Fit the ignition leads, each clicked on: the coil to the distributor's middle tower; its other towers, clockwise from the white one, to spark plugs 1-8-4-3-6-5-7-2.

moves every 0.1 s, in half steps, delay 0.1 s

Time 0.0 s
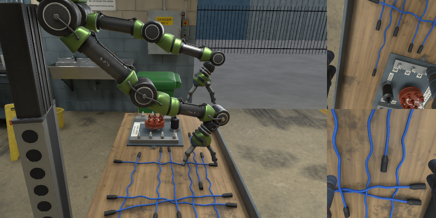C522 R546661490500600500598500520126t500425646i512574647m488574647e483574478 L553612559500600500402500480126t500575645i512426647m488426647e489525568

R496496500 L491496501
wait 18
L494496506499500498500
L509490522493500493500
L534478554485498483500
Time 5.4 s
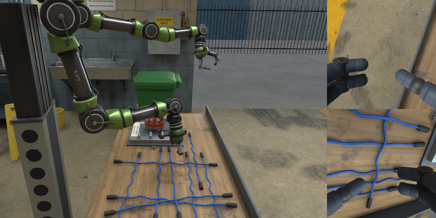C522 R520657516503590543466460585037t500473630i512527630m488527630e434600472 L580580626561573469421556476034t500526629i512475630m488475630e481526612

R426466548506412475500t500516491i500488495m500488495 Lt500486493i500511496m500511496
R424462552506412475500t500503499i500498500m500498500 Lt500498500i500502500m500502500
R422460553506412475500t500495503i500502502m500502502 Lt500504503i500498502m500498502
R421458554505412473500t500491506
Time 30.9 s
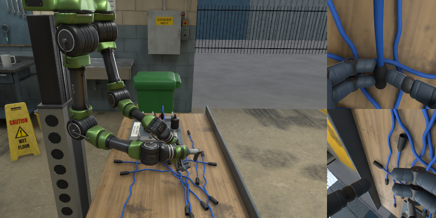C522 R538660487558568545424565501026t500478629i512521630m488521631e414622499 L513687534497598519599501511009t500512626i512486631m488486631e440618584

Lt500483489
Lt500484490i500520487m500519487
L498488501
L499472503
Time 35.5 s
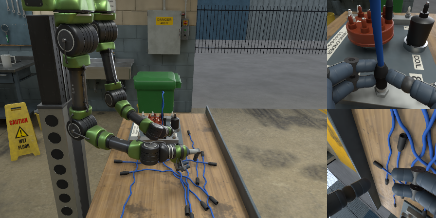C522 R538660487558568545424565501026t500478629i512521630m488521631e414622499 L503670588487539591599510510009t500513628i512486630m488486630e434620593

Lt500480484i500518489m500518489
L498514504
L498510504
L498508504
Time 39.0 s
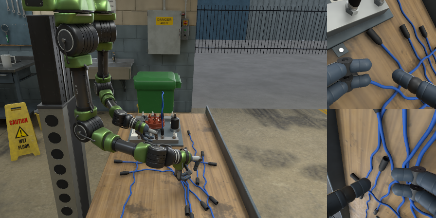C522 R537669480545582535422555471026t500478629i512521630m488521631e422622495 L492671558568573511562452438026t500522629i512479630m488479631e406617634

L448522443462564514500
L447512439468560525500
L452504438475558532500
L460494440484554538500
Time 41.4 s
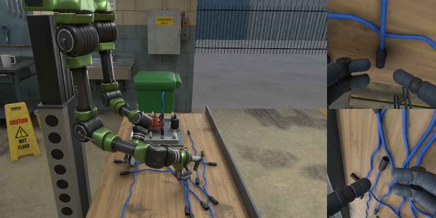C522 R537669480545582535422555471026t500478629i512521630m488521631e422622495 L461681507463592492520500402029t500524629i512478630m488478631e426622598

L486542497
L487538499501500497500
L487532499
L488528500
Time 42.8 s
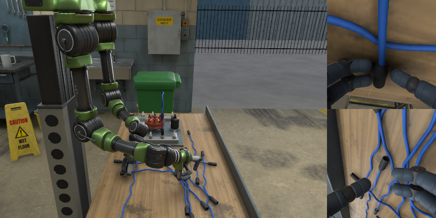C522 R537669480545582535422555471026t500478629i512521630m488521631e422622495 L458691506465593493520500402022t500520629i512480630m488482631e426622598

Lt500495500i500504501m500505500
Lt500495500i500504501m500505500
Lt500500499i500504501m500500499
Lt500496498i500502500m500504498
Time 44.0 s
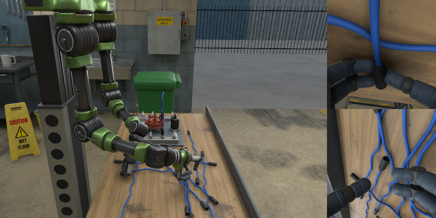C522 R537669480545582535422555471026t500478629i512521630m488521631e422622495 L458691506465593493520500402009t500511626i512484629m488486631e426622597

L506484501
L515468498
L545456489t500486493i500516491m500517490
L577456483501500497500t500489495i500513492m500515491
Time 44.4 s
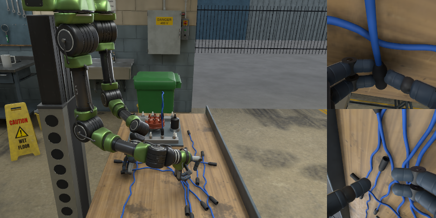C522 R537669480545582535422555471026t500478629i512521630m488521631e422622495 L459688506465593493520500402009t500511626i512484630m488486631e426622597

L613466484499496498500t500489495
L631480491497492499500
L628506498498488501500
L608528499500490500500
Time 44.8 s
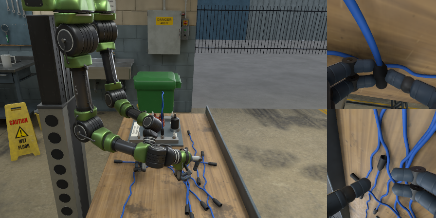C522 R537669480545582535422555471026t500478629i512521630m488521631e422622495 L478683503465593491523499403010t500512627i512484630m488486631e434620590

L573540499502492499500
L542540500t500487493i500514491
L516526499t500485491i500516490m500517489
L504514502t500488494i500514492m500514491
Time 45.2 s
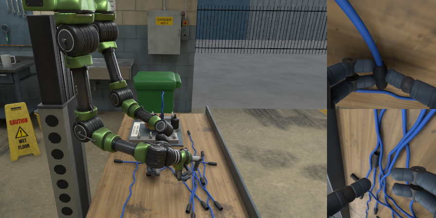C522 R537669480545582535422555471026t500478629i512521630m488521631e422622495 L491689503465593490527500404010t500512627i512484630m488486631e444616583

hold
L498500501500500500500
L498498501
hold
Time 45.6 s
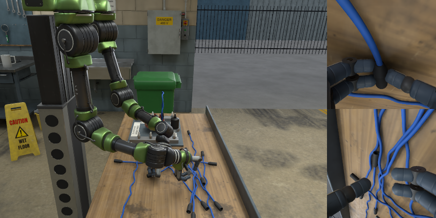C522 R537669480545582535422555471026t500478629i512521630m488521631e422622495 L491691503465593490527500404010t500513627i512484630m488486631e445616583

hold
Lt500491496i500511494m500511494
Lt500497499i500504498m500504498
Lt500501500i500499500m500499500
Lt500502500i500498500m500498500
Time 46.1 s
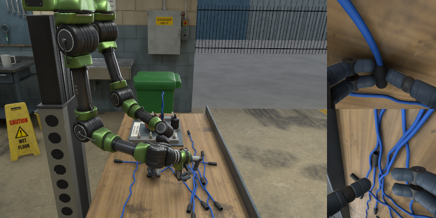C522 R537669480545582535422555471026t500478629i512521630m488521631e422622495 L491690503465593490527500404011t500513628i512484630m488486631e445616583

Lt500503500i500497500m500496500
Lt500504500i500497500m500495500
Lt500508500i500493500m500492500
Lt500509501i500493500
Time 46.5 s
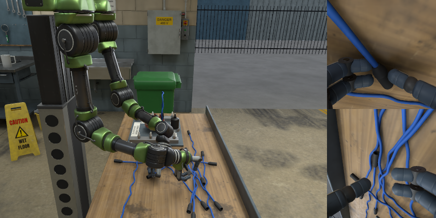C522 R537669480545582535422555471026t500478629i512521630m488521631e422622495 L491690503465593490527500404019t500517628i512480631m488482631e445616583

Lt500506501i500493500
Lt500502501
hold
hold
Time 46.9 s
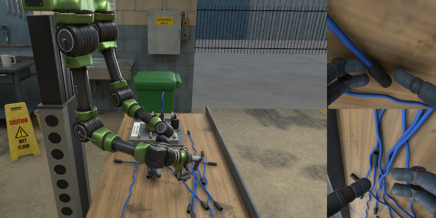C522 R537669480545582535422555471026t500478629i512521630m488521631e422622495 L491690503465593490527500404032t500524629i512473630m488477631e445616583

L499496503
L505480504i500501500
L515462505i500502500
L535436507496496498500i500504500
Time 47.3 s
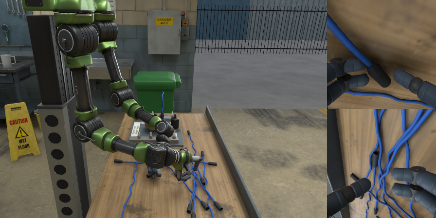C522 R537669480545582535422555471026t500478629i512521630m488521631e422622495 L492689503465593490527500404032t500524630i512473631m488477631e445616583

L557418509491492494500i500504500
L584404514484486489500i500504500
L607398516476480484500
L620394519472476482500i500503500
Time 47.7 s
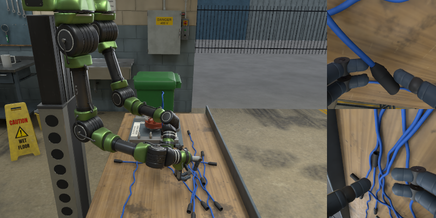C522 R537669480545582535422555471026t500478629i512521630m488521631e422622495 L503675504470594483532493406030t500524630i512476631m488477631e446616584

L627394518471476480500
L628396509475478478500
L628398493477480479500
L627404470481484481500
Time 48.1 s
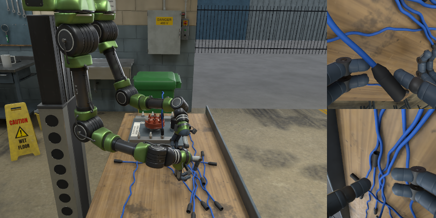C522 R537669480545582535422555471026t500478629i512521630m488521631e422622495 L525657506485592464543474414030t500524630i512478631m488477631e451615587

L626412449485486483500
L627420432486486485500i500499500
L625428422486486485500
L625434417485484483500
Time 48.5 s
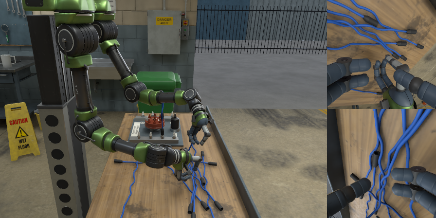C522 R537669480545582535422555471026t500478629i512521630m488521631e422622495 L548642497497589455547461421030t500524630i512478631m488477631e465607581

L621442417485482483500i500499500
L606448429486482485500
L588454440490484487500
L563464458495488492500
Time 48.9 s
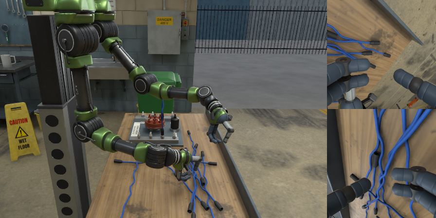C522 R537669480545582535422555471026t500478629i512521630m488521631e422622495 L569632483509585448551451429030t500524630i512477631m488477631e480592571

L540472470497490495500
L519484486498494497500
hold
L498496501
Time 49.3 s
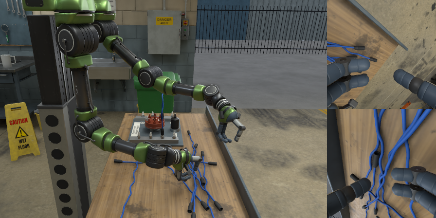C522 R537669480545582535422555471026t500478629i512521630m488521631e422622495 L577628478514584447553448433030t500524630i512477631m488477631e486581565

hold
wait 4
L495496503
hold
hold
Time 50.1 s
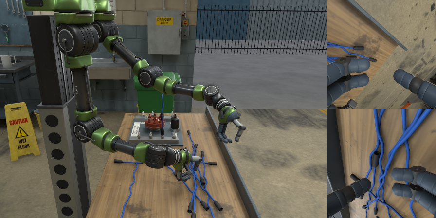C522 R537669480545582535422555471026t500478629i512521630m488521631e422622495 L577628478514583447553448433030t500524630i512477631m488477631e486581565

hold
hold
R498488501e503490498 L497488502e503486498
R498474501e503474498 L497472502e503470498
R498454501e503458498 L497452502e502454499
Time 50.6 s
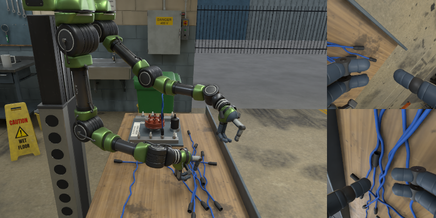C522 R537668480545582535422555471026t500478629i512521630m488521631e422622495 L577627478514583447553448433030t500524630i512477631m488477631e486581565

R497440502e503450498 L495438503e502446499
R497434502e503446498 L496436505e502444499
R498436504e503446498 L496438505e502444499
R499442503e503448498 L498442504e503442498
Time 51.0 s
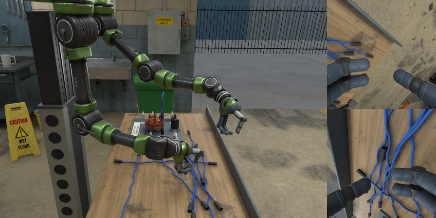C522 R537658480545582535422555471026t500478629i512521630m488521631e422614495 L577618478514583447553448433030t500524630i512477631m488477631e486573565

R499446503e503448498 L497444502e503444498
R498456501e505448497 L497454502e503442498
R497470502e505458497 L497468502e503450498
R497486502
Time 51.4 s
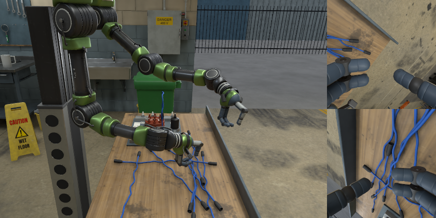C522 R537649480545582535422555471026t500478629i512521630m488521631e422605495 L577609478514583447553448433030t500524630i512477631m488477631e486564565

hold
hold
hold
hold
R492506517501502497500
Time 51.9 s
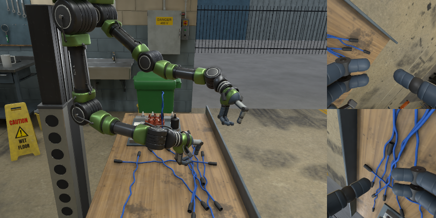C522 R537649480545582535422555471026t500478629i512521630m488521631e422602495 L577608478514583447553448433030t500524630i512477631m488477631e486561565

R483516534502508496500
R470530561505514492500
R457536581505520490500
R436540601507524489500
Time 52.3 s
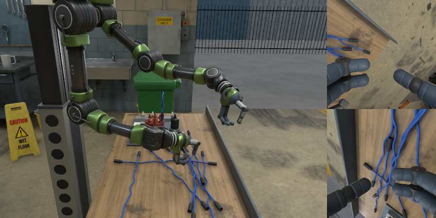C522 R534652486549580534422558476026t500478629i512521630m488521631e417602498 L577608478514583447553448433030t500524630i512477631m488477631e486561565

R417540613510526489500
R398538613511526495500
R391536606512526504500
R391532594510522515500 L497498502
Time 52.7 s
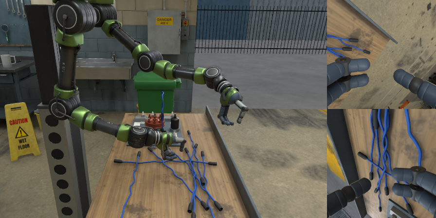C522 R521659505558576530422562491026t500478629i512521630m488521631e397599501 L577608478514583447553448433030t500524630i512477631m488477631e486561565

R398526585507516522500
R408516579504512526500
R417506575504510526500
R415500572505512535500
